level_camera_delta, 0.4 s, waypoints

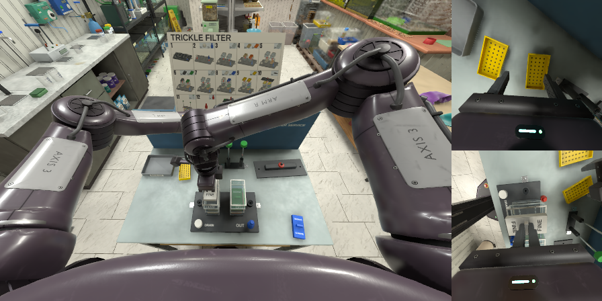R -54 501 229, 0 100 0, 1 0 100, 7. L -126 642 434, -5 99 9, 90 0 44, 74. Base. Head 0 52. Camera 725, 0 79 61, 100 0 0

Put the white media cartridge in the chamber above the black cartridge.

R498510499500500500493 L501500502500500500500 B500500500 E499500
